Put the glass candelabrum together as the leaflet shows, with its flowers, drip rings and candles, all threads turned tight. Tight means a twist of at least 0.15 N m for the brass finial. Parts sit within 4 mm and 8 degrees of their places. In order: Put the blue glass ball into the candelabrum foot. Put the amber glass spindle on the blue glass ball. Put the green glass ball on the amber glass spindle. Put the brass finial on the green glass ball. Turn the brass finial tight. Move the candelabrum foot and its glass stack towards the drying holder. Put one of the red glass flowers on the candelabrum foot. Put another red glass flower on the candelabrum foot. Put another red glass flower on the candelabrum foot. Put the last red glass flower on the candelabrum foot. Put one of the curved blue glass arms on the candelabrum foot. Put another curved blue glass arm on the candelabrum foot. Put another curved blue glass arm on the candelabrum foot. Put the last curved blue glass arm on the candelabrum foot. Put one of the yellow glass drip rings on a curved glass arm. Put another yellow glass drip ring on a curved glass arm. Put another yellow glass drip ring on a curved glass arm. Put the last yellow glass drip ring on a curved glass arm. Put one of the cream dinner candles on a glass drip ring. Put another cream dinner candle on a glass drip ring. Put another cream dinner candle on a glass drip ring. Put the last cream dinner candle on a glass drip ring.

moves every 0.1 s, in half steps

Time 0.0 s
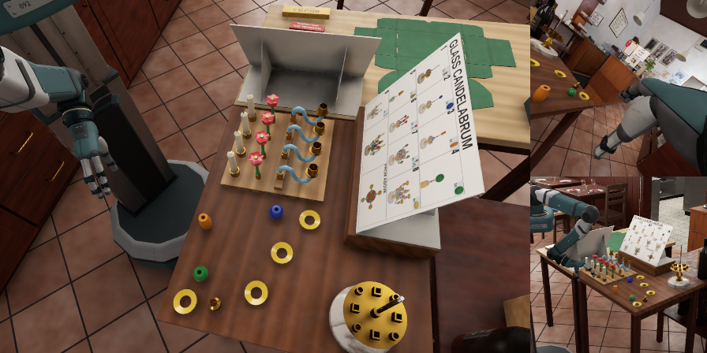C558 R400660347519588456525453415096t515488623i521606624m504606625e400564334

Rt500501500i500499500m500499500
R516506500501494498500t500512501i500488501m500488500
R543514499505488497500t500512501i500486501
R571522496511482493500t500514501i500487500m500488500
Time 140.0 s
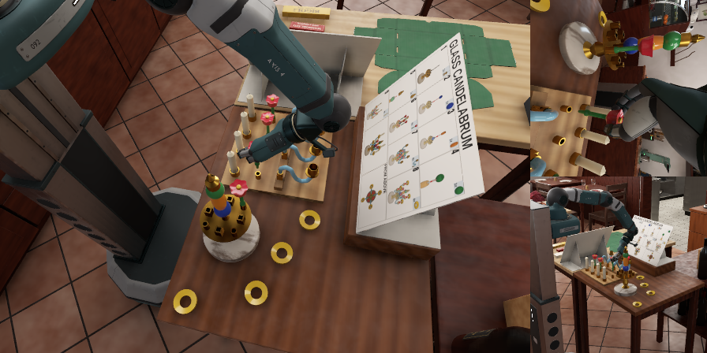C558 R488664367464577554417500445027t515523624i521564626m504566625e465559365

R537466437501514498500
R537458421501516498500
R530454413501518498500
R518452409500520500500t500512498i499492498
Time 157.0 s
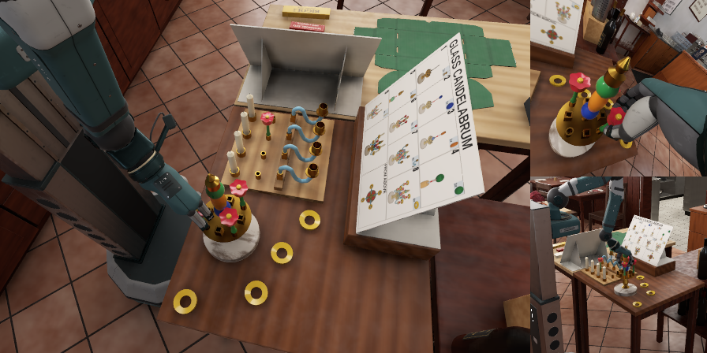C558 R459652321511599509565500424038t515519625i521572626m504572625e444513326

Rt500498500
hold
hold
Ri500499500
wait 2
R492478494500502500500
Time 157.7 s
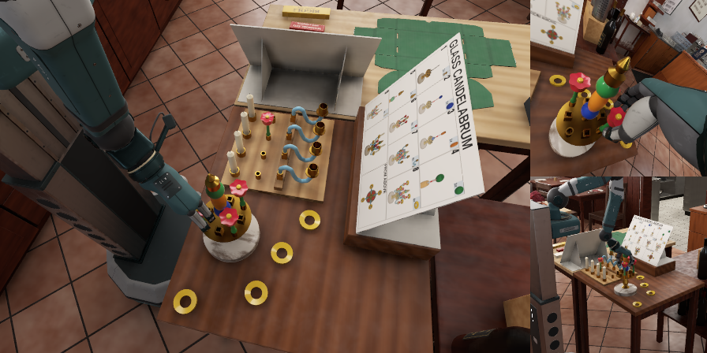C558 R458651321511599509565500424044t515517624i521576626m504577625e444513326

R485454487500506500500t500495500i500505500m500505500
R481432482500508500500
R487418484
R511414499496492502500
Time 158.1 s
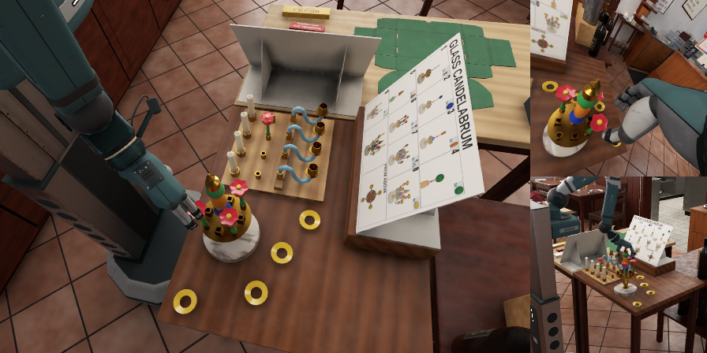C558 R456636318511599508562499422053t515512624i521581626m504581625e436499328

R539422519492478504500
R559440541486462504500
R571460561481448505500
R571480577475440502500
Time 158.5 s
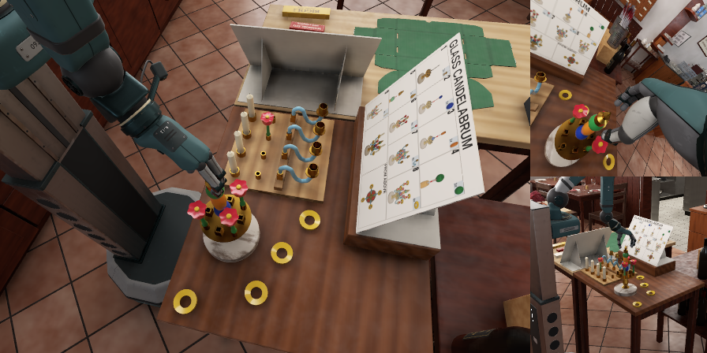C558 R468624327507600499584493446054t515512624i521581626m504582625e433486342

R566496586472438503500
R557506591470438501500
R550514593469438500500
R542520594468438497500
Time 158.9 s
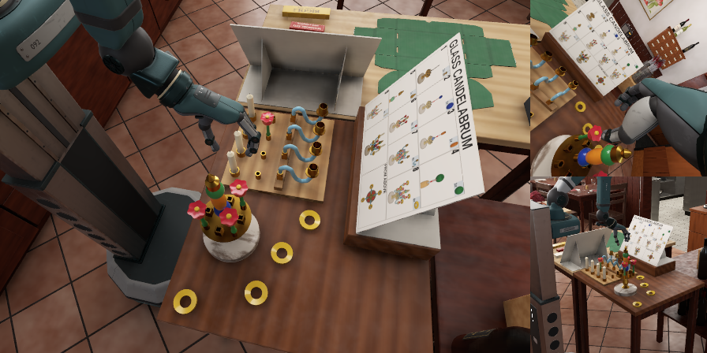C558 R480626345511597479599487491054t515512624i521581626m504582625e442488354

R536526595467440496500
R530532595467440493500
R526536597465440492500
R521542597464440491500
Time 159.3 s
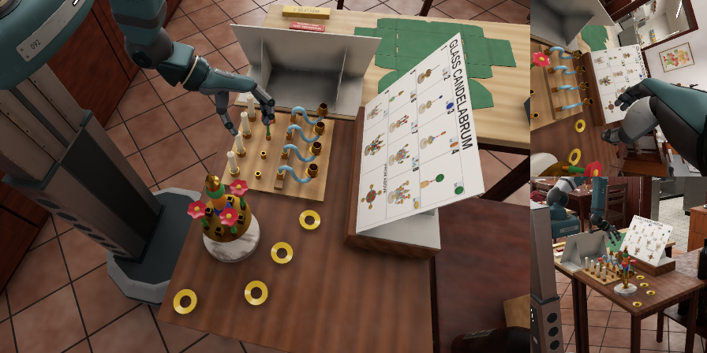C558 R486632363528589463592487537054t515512624i521581626m504582625e452498367

R517546599463442488500
R511552600465444486500
R508556600467448486500
R506560596470452486500
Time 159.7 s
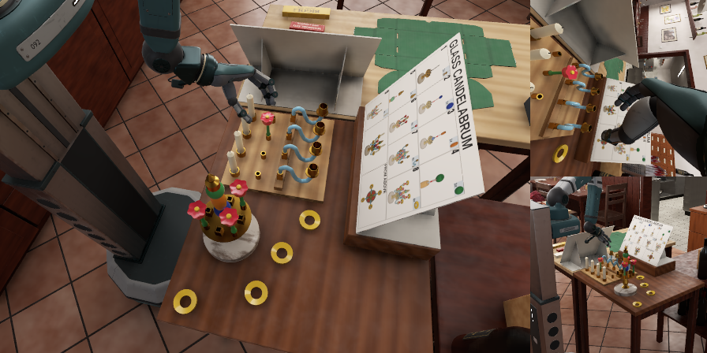C558 R490642383552574457568494573054t515512624i521581626m504582625e460513382

R502564592475456487500
R501570587482464488500
R500574578489470491500
R502572564495480496500
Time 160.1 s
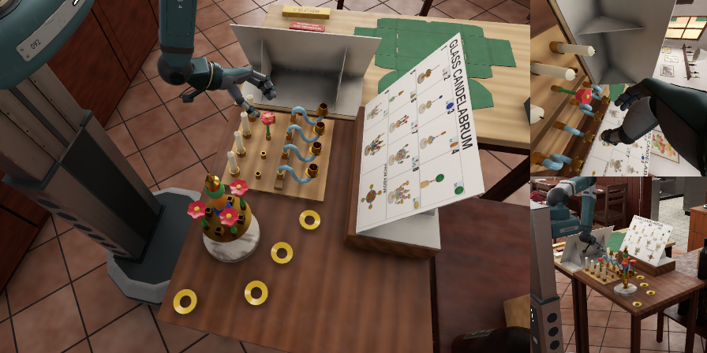C558 R491657400567564463548500588054t515512624i521581626m504582625e463531397

R503566547498488499500
R503552528500494500500
R501534514
R501516506
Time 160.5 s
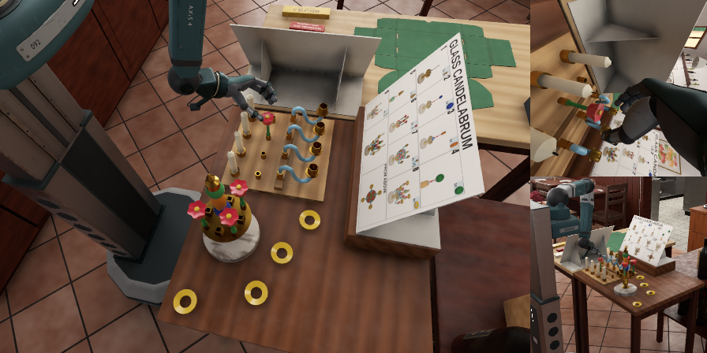C558 R492667405569564466544500590054t515512624i521581626m504582625e463543402

hold
hold
R499498502500500500500
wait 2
R500500500
hold
R500504500
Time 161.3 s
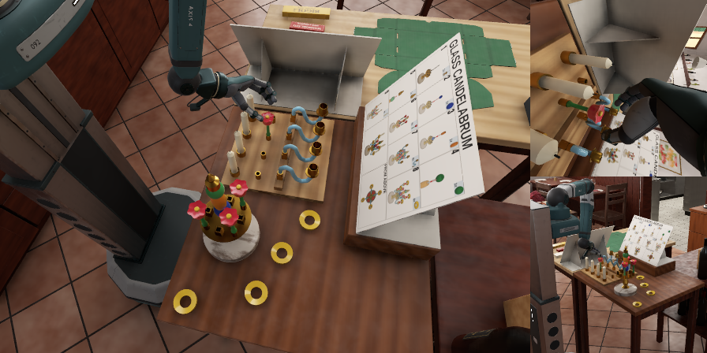C558 R492667405569564466544500590054t515512624i521581626m504582625e462543402

R500518500
R501532498
R501540498
R500538500
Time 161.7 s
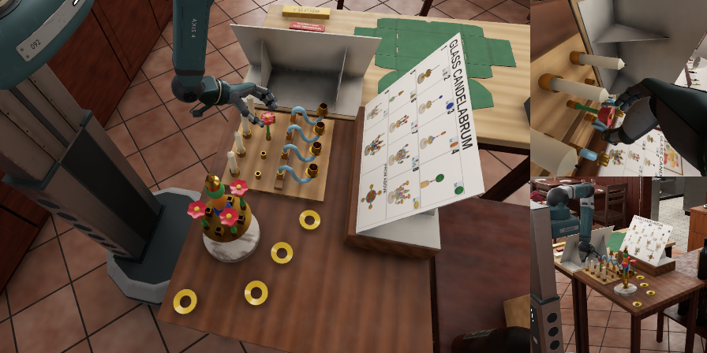C558 R493674405569564466544500590054t515512624i521581626m504582625e462549402

R500530500
R499520502
hold
hold
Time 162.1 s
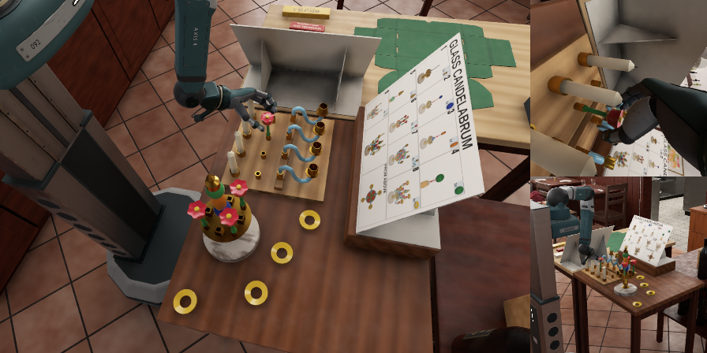C558 R492677405569564466544500590054t515512624i521581626m504582625e462554402

R500500500t500506500i500495500m500495500
hold
Rt500506500i500495500m500495500
Rt500505500i500494500m500495500
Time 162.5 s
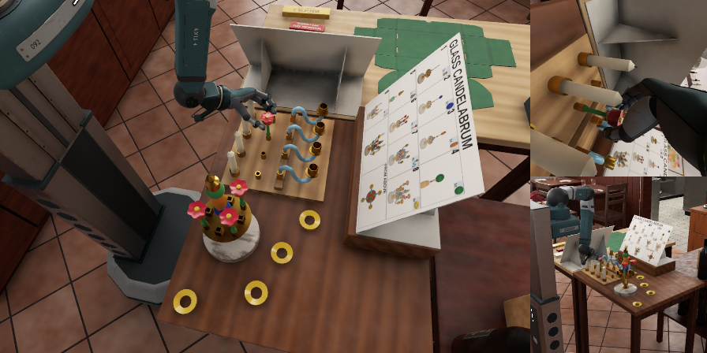C558 R492677405569564466544500590043t515518625i521575626m504576625e462554402

Rt500504500i500494500m500495500
Rt500504500i500494500m500495500
Rt500504500i500493500m500495500
Rt500504500i500493500m500495500
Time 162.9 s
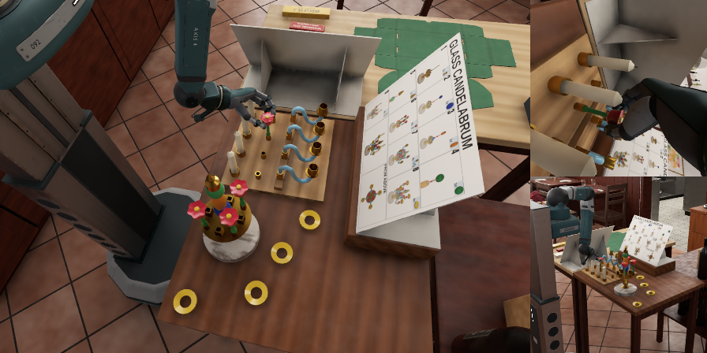C558 R492677405569564466544500590031t515523625i521567626m504570625e462554402

Rt500505500i500493500m500495500
Rt500500499i500498500m500498500
Rt500506498i500495498
Rt501512497i499493497m500498498
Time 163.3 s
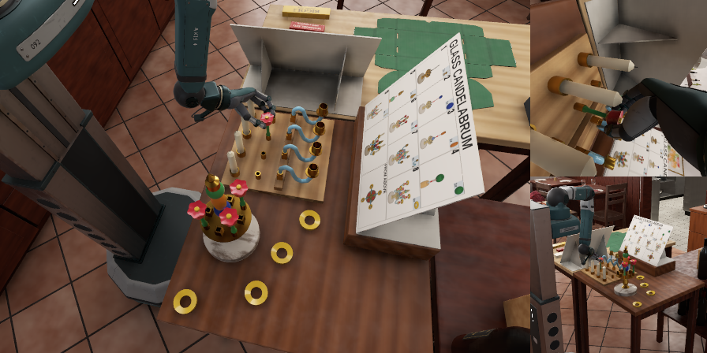C558 R492677405569564466544500590028t515523624i521565626m504568626e462554402

R500498500t501516497i499491497m500497498
R500488500
R500476500t501513497i500490497
R498470499
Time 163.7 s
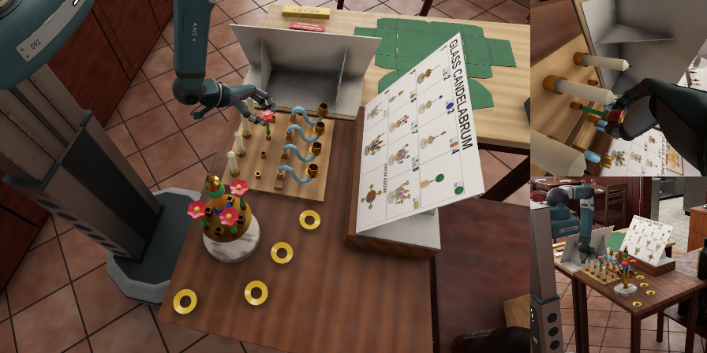C558 R492674405569564466544500590027t515524624i521565625m504568625e462551402

R500468500
R500468500
R501466498
R501470498
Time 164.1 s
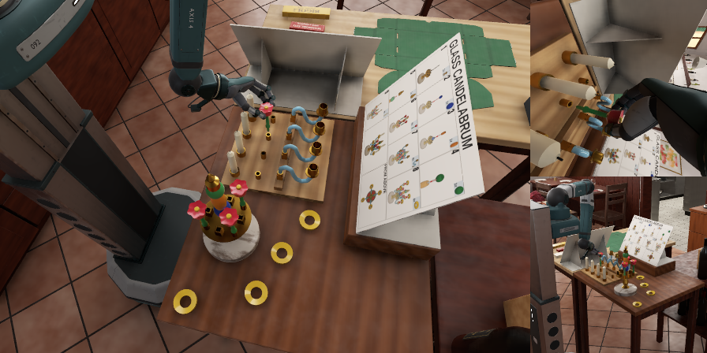C558 R492667405569564466544500590027t515524624i522565625m504568625e462544402

R498478499
R500488500
hold
hold
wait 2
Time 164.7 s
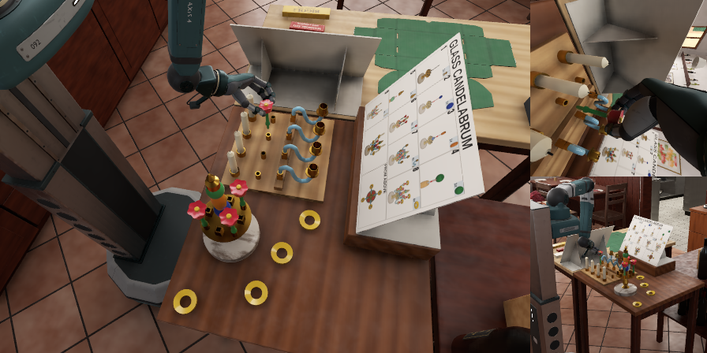C558 R492665406569564466544500590027t515524624i522565625m504568625e462541402

R489492475500506500500
R477482450500510500500
R468474429500516500500
R464470415500520500500
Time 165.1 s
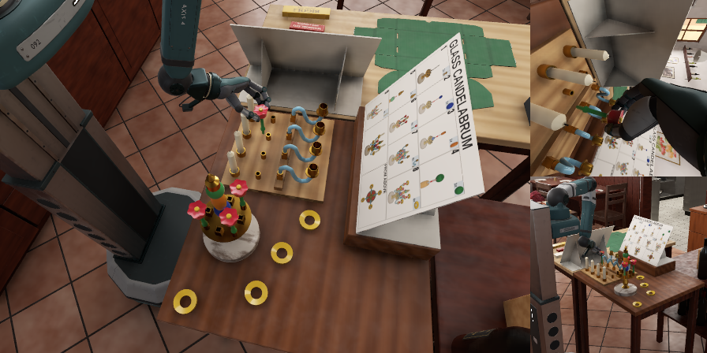C558 R488661396566564461550500586027t515524624i522565625m504568625e464539396

R460468407500524500500
R458468406500526500500
R460468404500526503500
R460468404500528503500
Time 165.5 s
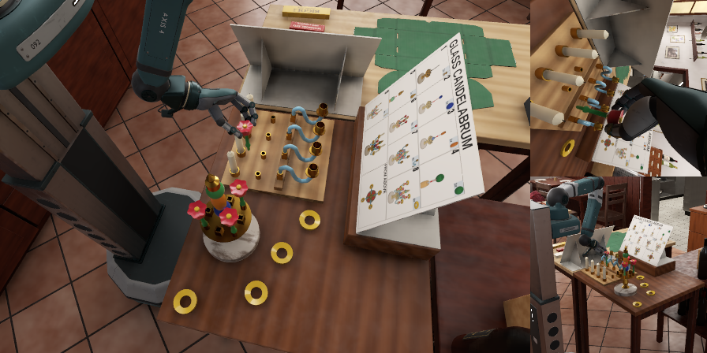C558 R479655377557565451565500576027t515524624i522565625m504568625e466535381

R462468404500530500500
R461468403500530500500
R461470403500532500500
R461472406500532500500
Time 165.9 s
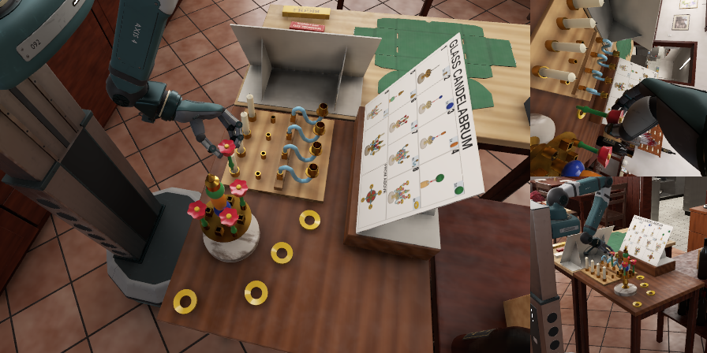C558 R470648357545566440580500559027t515524624i522565625m504568625e465531363

R463478413500530500500
R469486425500526500500
R476496447499518502500
R486504467499512502500
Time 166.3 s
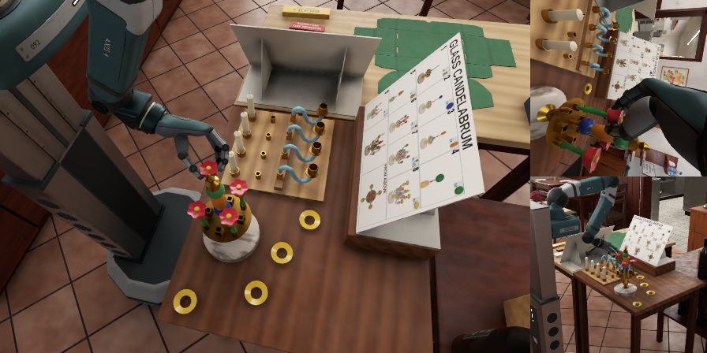C558 R463645341533567433590500544027t515524624i522565625m504568625e461528348

R494504482
R498502493498502499500
hold
hold
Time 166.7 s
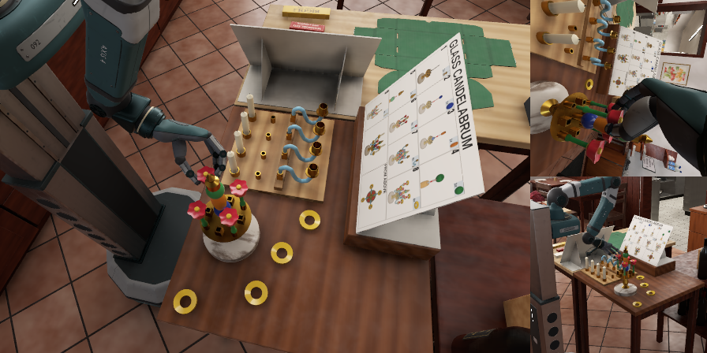C558 R462645339531566432591500541027t515524624i522565625m504568625e460529346

hold
R498504499
R498510499
R500512500
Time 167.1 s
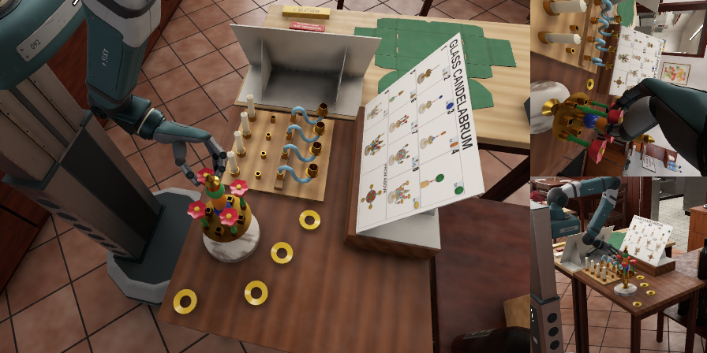C558 R462647339531566432591500541027t515524624i522565625m504568625e460531346

R500514500
R500520500
R500524500
R500520500
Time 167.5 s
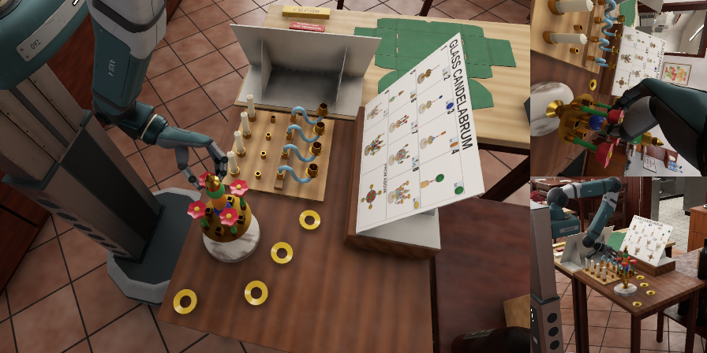C558 R462651339531566432591500541027t515524624i522565625m504568625e461535345

R500514500t501510498i499493498
R500508500t500503500i500498500m500499500
Rt500499500i500501500m500501500
Rt500497500i500503500m500503500
Rt500495500i500505500m500505500
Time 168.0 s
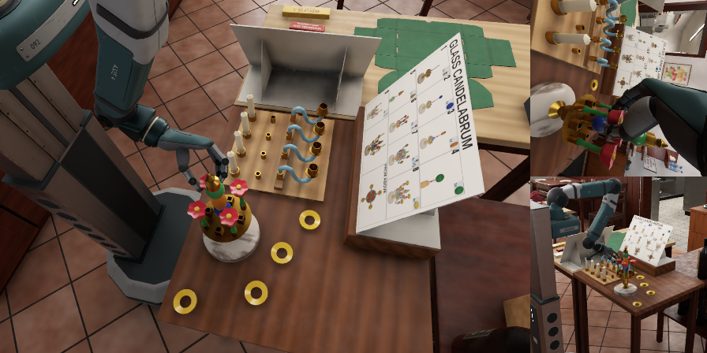C558 R462652339531566432591500541031t515522624i521567626m504569625e461537345

Rt500493500i500511500m500508500
Rt500496500i500509500m500505500
Ri500505500
hold
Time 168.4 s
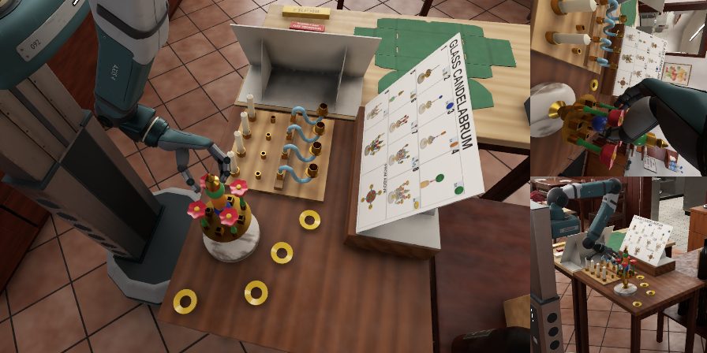C558 R462653339531566432591500541045t515517624i521577626m504577625e461537345

hold
Rm500501500
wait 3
R493492515500496500500
R486484530500492500500
R485482534500490500500
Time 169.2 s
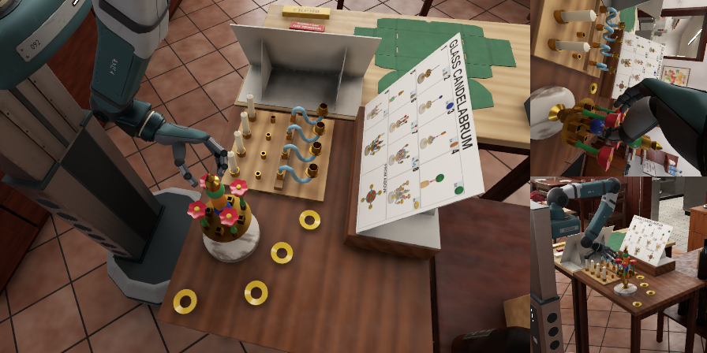C558 R460650343533566433589500545045t515517624i521577626m504577625e462537348

R486486530500492500500
R490492518500494500500
hold
hold
hold
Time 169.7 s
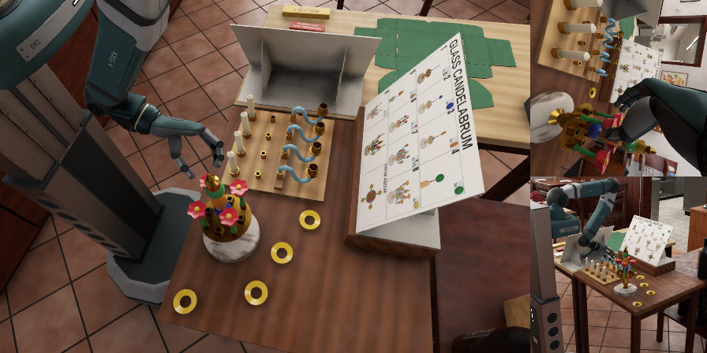C558 R459649346536566434588500548045t515517624i521577626m504577625e463537351

Ri500501500
Rt500494501i500508501m501504501
Rt500483501i501517501m501514502
Rt501479500i502525499m502523501
Rt501479498i502517498m502524499
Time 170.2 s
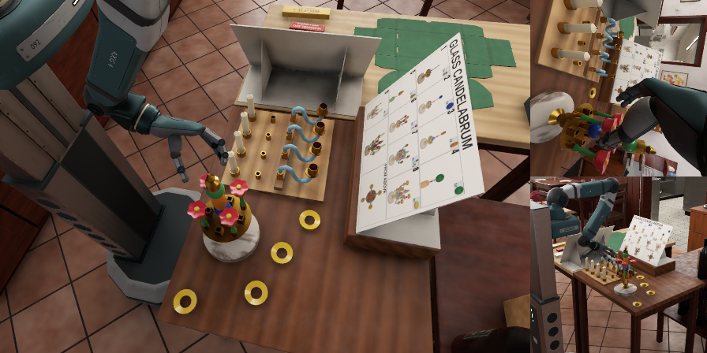C558 R459649346536566434588500548084t515498625i523600626m505595627e463537351

Rt500486497i501511497
hold
Rt500497499
hold
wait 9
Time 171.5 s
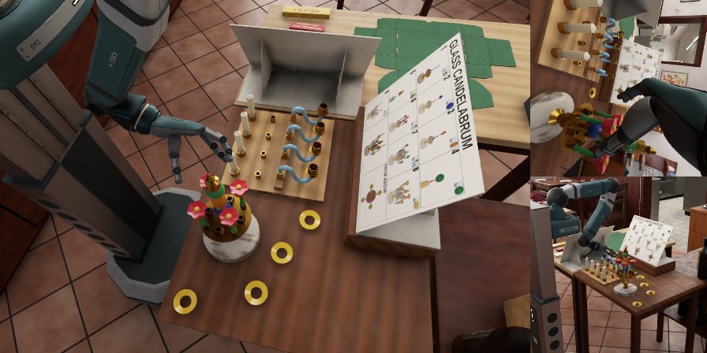C558 R459649346536566434588500548096t515488623i523602626m506606625e463537351

R515480507507500504500t500511502i501497500m500494500
R534462515516502508500t500518502i501491500m500488500
R558464527526504516500m500488500
R580478538532506521500t500511500i500495498m500488500
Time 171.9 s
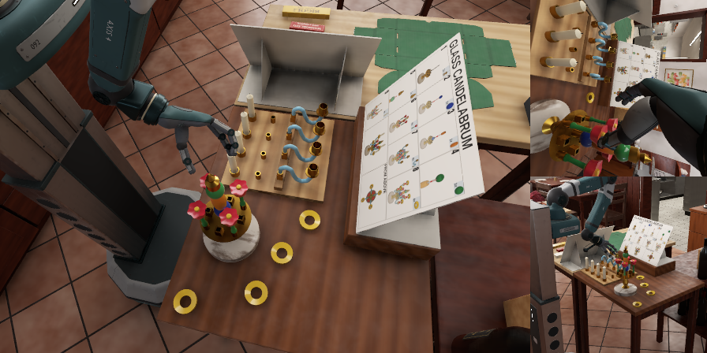C558 R466644349530575441589501547076t515503625i524592627m506595625e461521356

R594492544538512526500t500509500i500493499m500488500
R597502546541520532500t500505500i500490500m500489500
R597510546542528534500t500504500i500495500m500495500
R598516545539534537500i500496500m500497500
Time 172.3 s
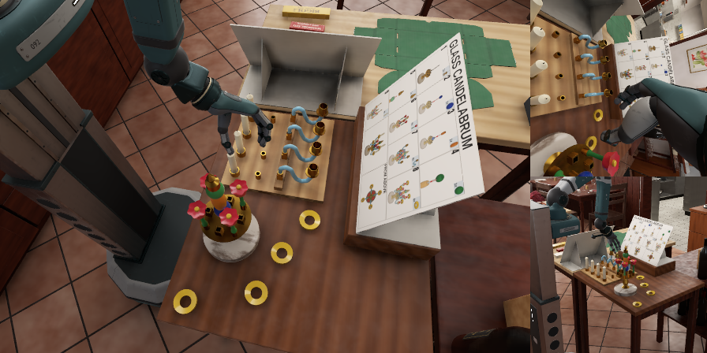C558 R485645359506593463593508535057t515511625i524584626m506583625e456504365

R598524545535538542500i500499500
R595530545531542544500t500506500i500497500m500496500
R592536542525544542500t500501500i500499500m500499500
R591540541519544539500t500506499i500496499m500497499
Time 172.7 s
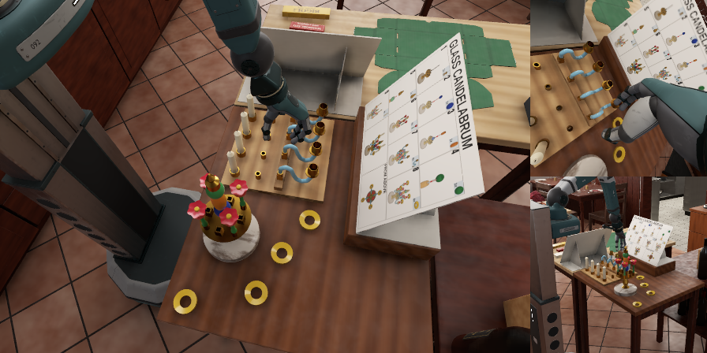C558 R505651369468594490594533510051t515515625i524582626m506580625e460511370

R589546537513540537500t500498500i500499500m500501500
R586550534509536533500t500497500
R572552529505530525500
R556548523503524518500i500501500m500501500
